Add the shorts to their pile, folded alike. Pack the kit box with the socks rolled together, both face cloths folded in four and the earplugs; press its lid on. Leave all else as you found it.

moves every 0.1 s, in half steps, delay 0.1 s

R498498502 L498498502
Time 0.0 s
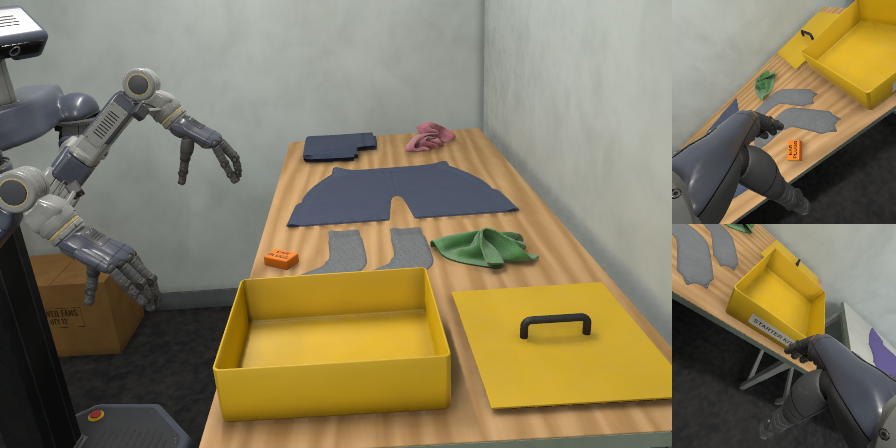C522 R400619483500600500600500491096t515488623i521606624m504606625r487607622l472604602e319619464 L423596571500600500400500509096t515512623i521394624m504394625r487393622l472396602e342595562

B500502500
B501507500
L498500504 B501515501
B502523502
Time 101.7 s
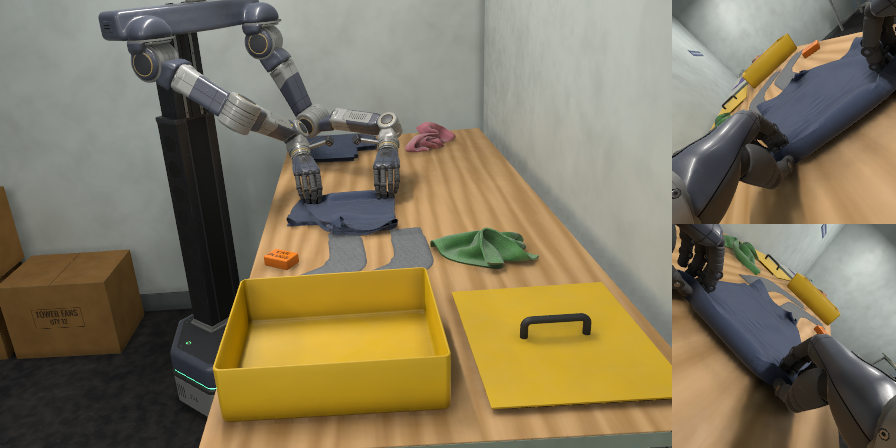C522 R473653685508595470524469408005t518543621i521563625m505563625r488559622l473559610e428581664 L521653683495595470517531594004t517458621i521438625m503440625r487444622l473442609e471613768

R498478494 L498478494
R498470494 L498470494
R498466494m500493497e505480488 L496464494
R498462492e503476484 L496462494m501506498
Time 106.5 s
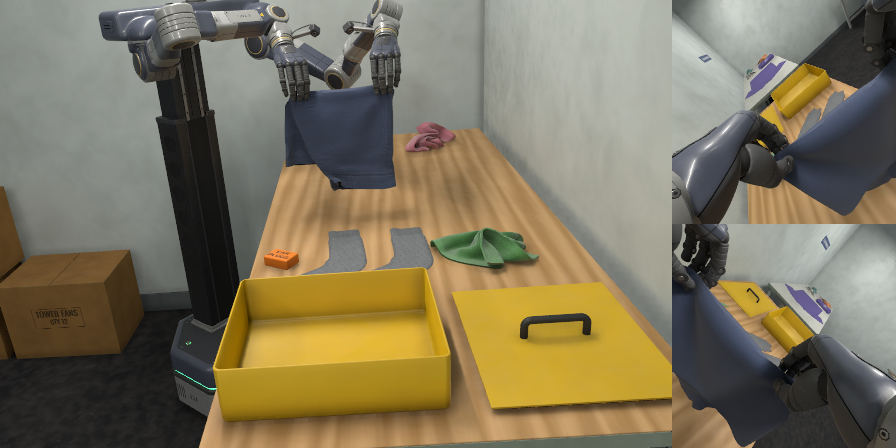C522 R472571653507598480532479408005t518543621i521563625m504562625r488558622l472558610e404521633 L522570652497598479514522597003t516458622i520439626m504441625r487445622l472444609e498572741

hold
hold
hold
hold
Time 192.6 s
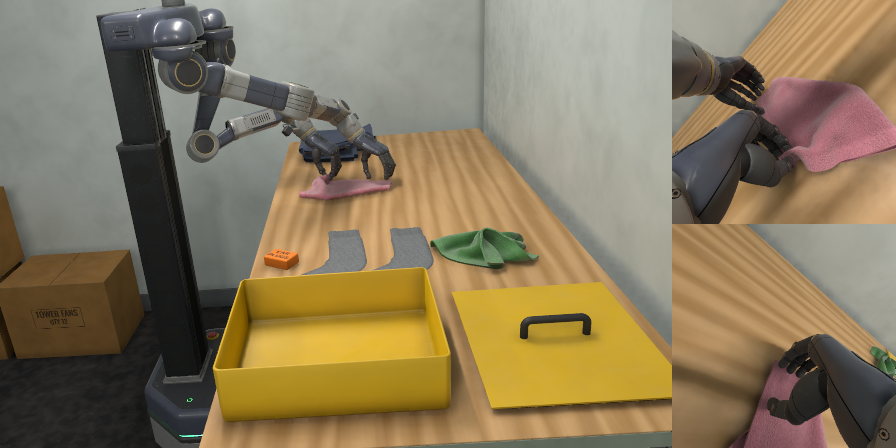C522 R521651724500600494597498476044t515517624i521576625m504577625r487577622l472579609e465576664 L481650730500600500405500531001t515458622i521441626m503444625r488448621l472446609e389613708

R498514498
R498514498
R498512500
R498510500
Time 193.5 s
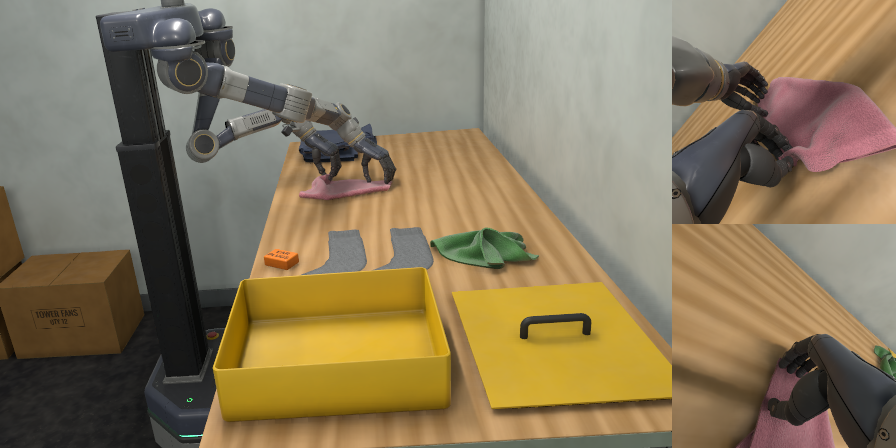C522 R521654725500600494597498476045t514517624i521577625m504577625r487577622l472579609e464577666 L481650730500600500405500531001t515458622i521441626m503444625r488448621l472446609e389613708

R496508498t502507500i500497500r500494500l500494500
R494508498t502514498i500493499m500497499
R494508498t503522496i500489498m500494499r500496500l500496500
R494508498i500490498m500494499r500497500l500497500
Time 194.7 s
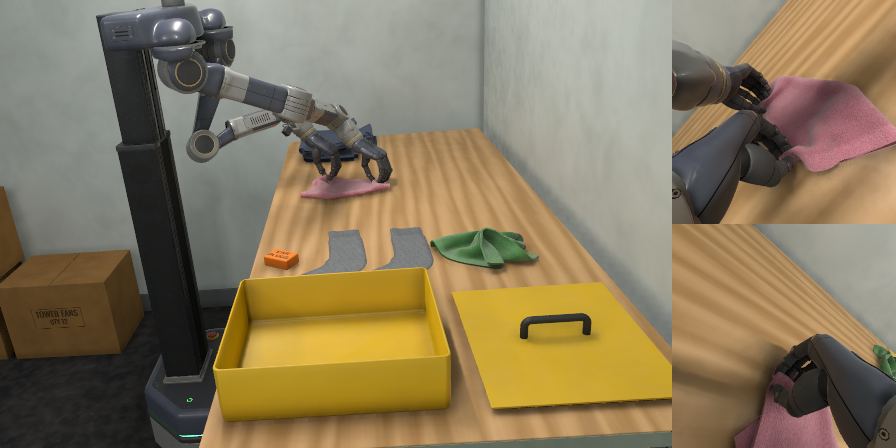C522 R520654725501600494597497476015t516535622i520564625m504567625r487563622l472564609e464578665 L481650730500600500405500531001t515458622i521441626m503444625r488448621l472446609e389613708

R490506501t500497501r500499500l500499500
R490508501500500500500t500504499i500497499m500498499
R490508501t501512497i499492498m500495499r500496500l500497500
Rt502514496i499491498 L498500500
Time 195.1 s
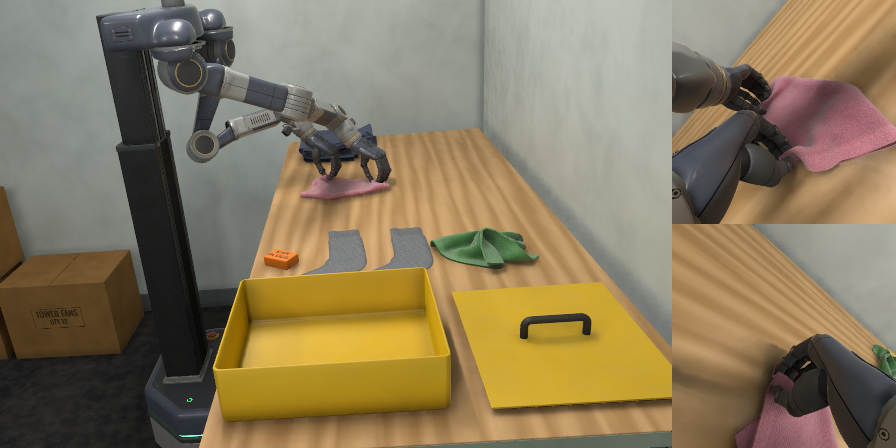C522 R519654725502600494597497476014t515536622i521563624m504566624r487562622l472564609e464577665 L481650730500600500405500531001t515458622i521441626m503444625r488448621l472446609e389613708

R492506498i500493498
R492506498500500500500t501509497i500493498m500497499r500498500l500498500
R492506498
R490506499t501508497i500492498m501497500l500498500
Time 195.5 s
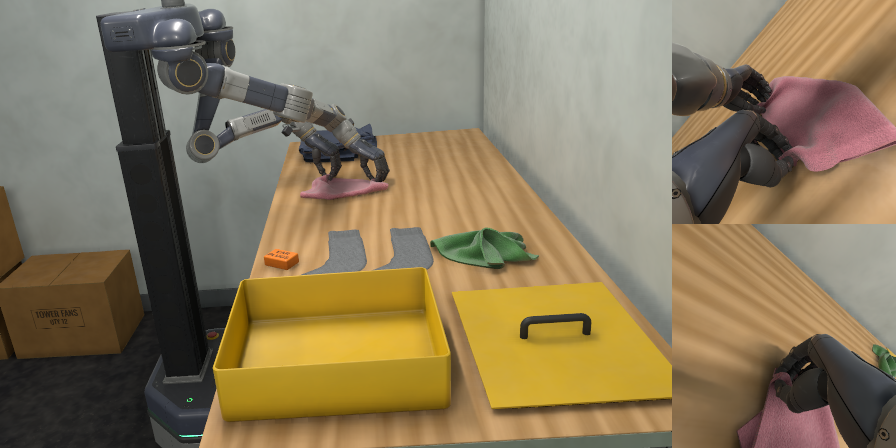C522 R518655725503600494597496476004t516543621i521561624m504562624r487560622l472562609e464577665 L481650730500600500405500531001t515458622i521441626m503444625r488448621l472446609e389613708

R490506499500500500500t501508497r500499500
Rt501508497r500499500l500499500
R490506501500500500500t501509497i499491498m500497499r500498500l500499500
R490506501m500496499l500498500
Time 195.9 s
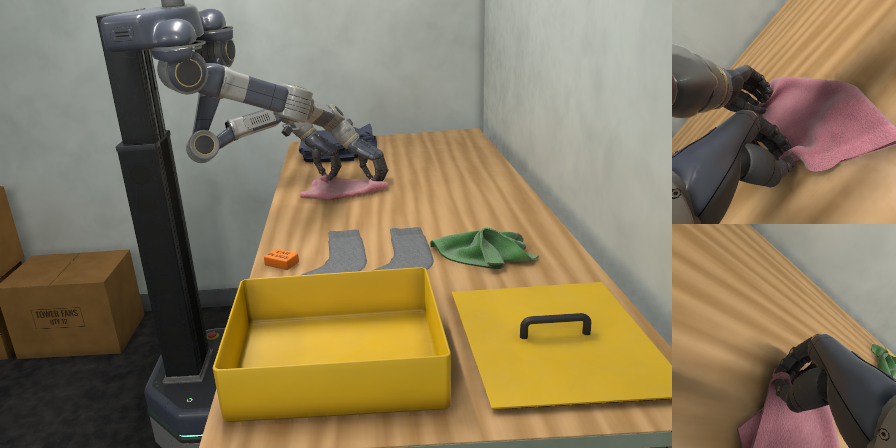C522 R517654725503600494597495476003t516543621i521561625m505561624r487558622l472560609e464577665 L480650730500600500405500531001t515458622i521441626m503444625r488448621l472446609e389613708

hold
Rt501510496i500490497m500496499r500499500
Rm500496499r500499500l500499500
hold
Ri500490497
Rr500499500
Rm500496499
Rt501511496i499490497
Rl500499500
Ri499489497
Ri500489496m500496498r500499500
Rm500495498
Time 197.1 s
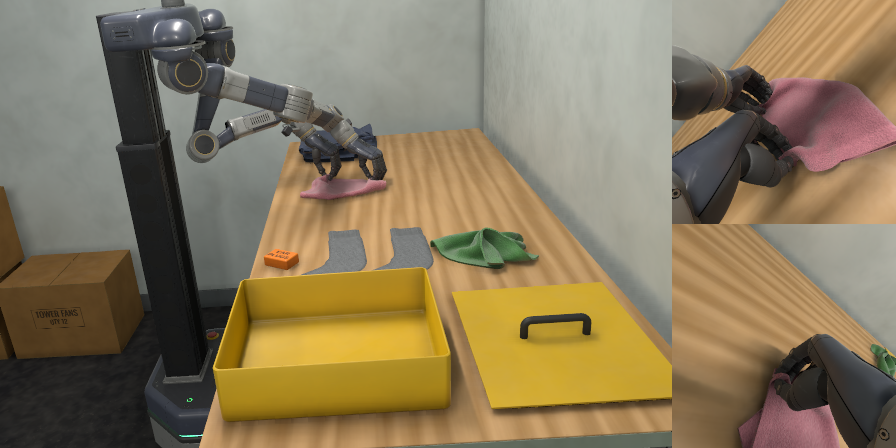C522 R517654726504600494597495476001t516543622i521560625m504560624r487555622l472557609e464577665 L480650730500600500405500531001t515458622i521441626m503444625r488448621l472446609e389613708

Rt501512495
R494506498 L498498500
R496492498502500502500 L500486498500498500500
R498478498504500504500 L500472498500496500500
R502464496506500504500 L500464498500496500500
R504458494506500504500 L500462496502496500500e508502504
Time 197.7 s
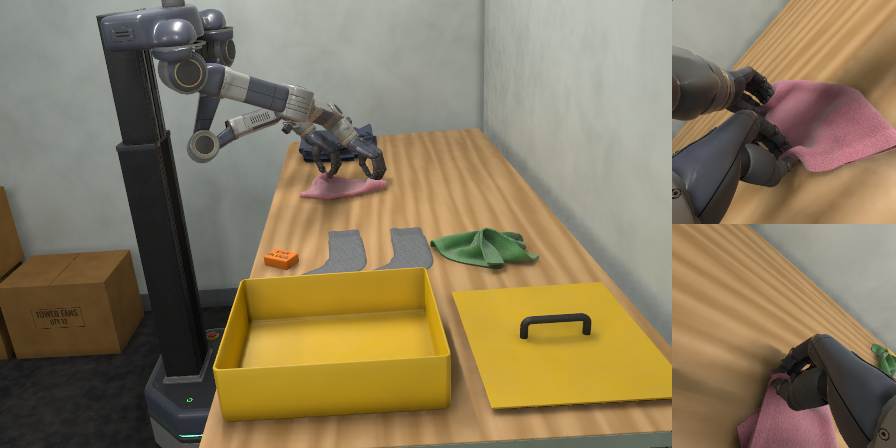C522 R517652726502600495597497476001t516544622i521560625m504559624r487555622l472557609e465577663 L481647730500600500404500529001t515458622i521441626m503444625r488448621l472446609e389613708

R504456494506498504500 L500460492504496500500
R504456494506498502500 L501460488504496498500
R504456492506498500500 L501460488504496498500
R505456490506496500500e516480469 L501460486504496500500
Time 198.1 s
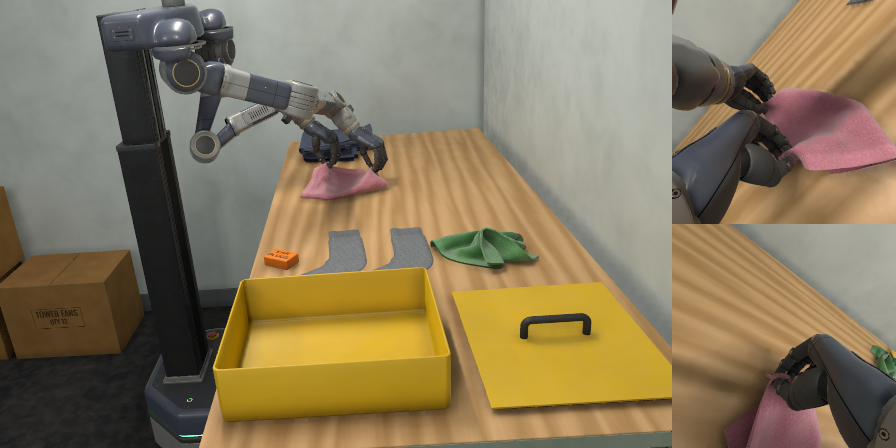C522 R518643725500600500597500477001t516544622i521560625m504559624r487555622l472557609e469574657 L481639729500600502404500526001t515458622i521441626m503444625r488448621l472446609e390614709

R505454486506494500500e516478465 L501458482506496500500e512504503
R503454484506494500500e514482461 L501458480506496498500
R503452482506494498500e512484461 L501456478506496498500
R503452480506494498500e510484461 L501456476506498500500
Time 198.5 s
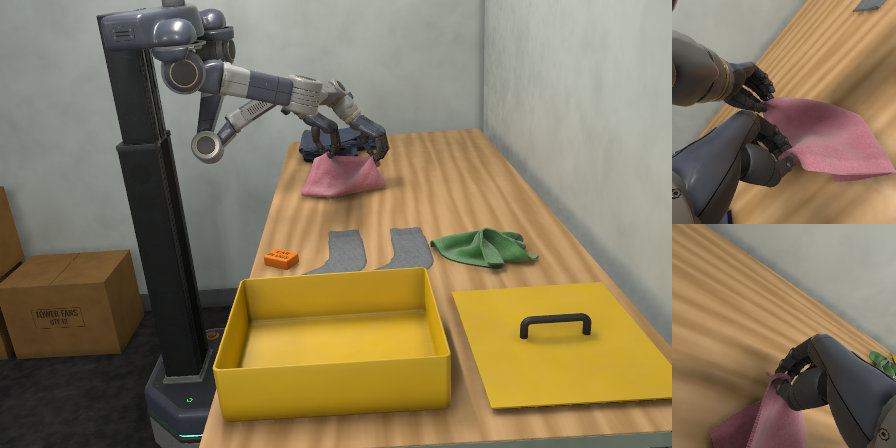C522 R519633722501600505598500480001t517544622i521560625m504559624r487555622l472557609e472569649 L482630725501600506403500523001t515458622i521441626m503444625r488448621l472446609e393614710

R503450480506496500500e508484461 L501456476506498500500
R503452480506496500500e508482461 L501456478506496498500
R503450480506494500500 L501454480506496498500
R503448482506494500500 L501452482506496498500
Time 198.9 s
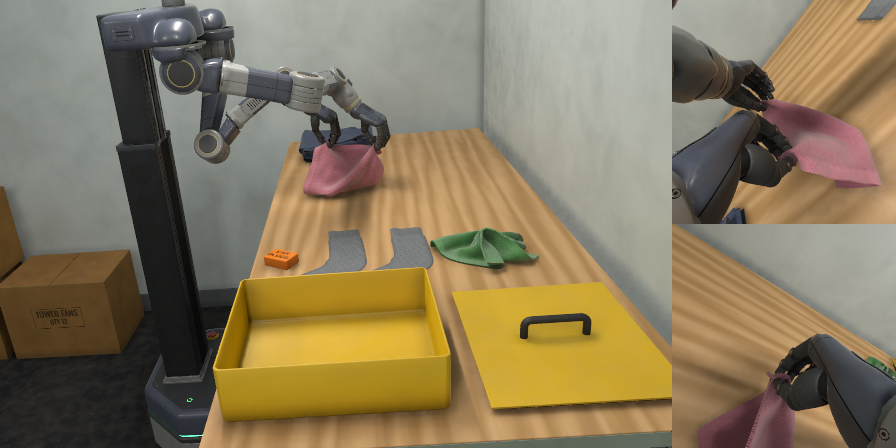C522 R520623718501600509599500484001t517544622i521560625m504559624r487555622l472557609e474566641 L483620720502599511402500521001t514458622i521441626m503444625r488448621l472446609e397613706

R503448486506494498500 L501452484506496498500
R501448488506494498500 L501452488504496500500
R501448490506494500500e503478476 L501452490504496500500e523456443
R502448492506494500500e503476480 L501452488504496500500e514446437
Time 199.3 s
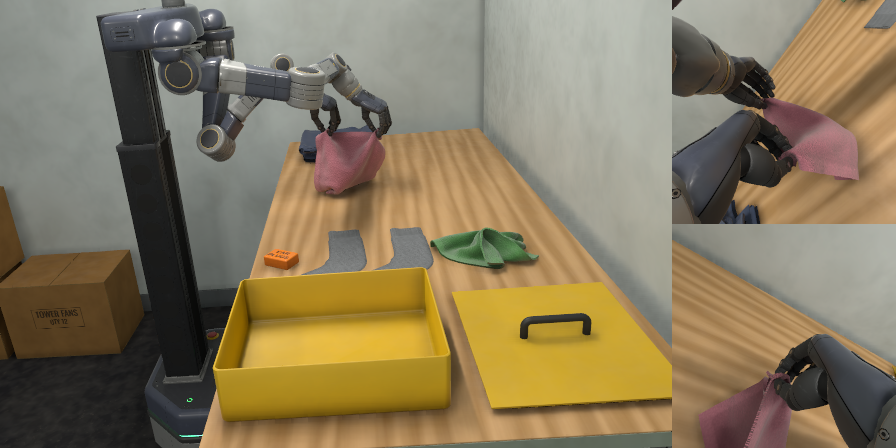C522 R521611715502599514599500489001t517544622i521560625m504559624r487555622l472557609e475562634 L484609717503599515402500517001t514458622i521441626m503444625r488448621l472446609e403608697

R502450494504494500500e503480482 L499452488504496500500e511446443
R502450492504494500500e501482484 L499454490506496500500e516456457
R502450494504494500500e501482484 L500454492506496500500
R502450494504494500500e501480486 L500454492504496500500
